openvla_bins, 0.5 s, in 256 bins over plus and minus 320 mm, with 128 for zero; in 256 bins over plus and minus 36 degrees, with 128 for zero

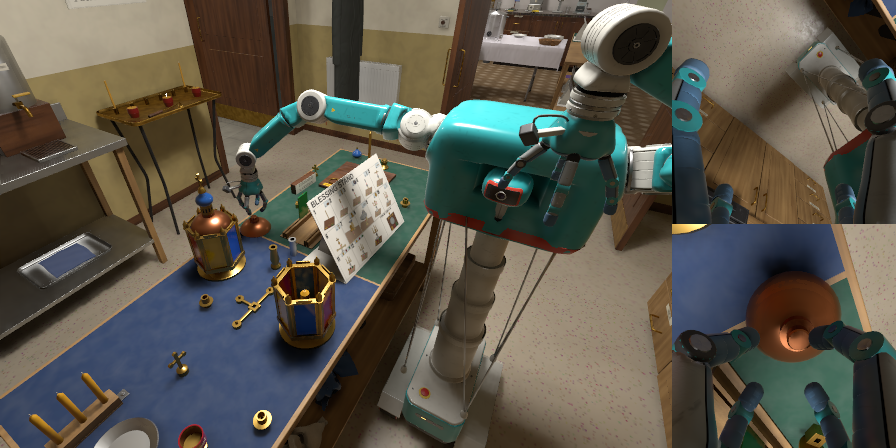R -311 -62 1303, -5 79 61, 21 -59 78, 52, tips 0 -33 123, 33 0 123, 0 33 123, -32 0 123. L 336 -46 534, 1 80 60, -86 -30 41, 126, tips 0 73 123, 73 0 123, 0 -73 123, -73 0 123. Base. Camera 1645, -1 -80 -60

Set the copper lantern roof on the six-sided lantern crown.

126 131 134 128 127 129 104 128 128 128 128 128 128 128 128 128 128 128 128 128 128 128 128 128 128 255 128 128 128 128 128 128 128 128 128 128 128 128 128 128 128
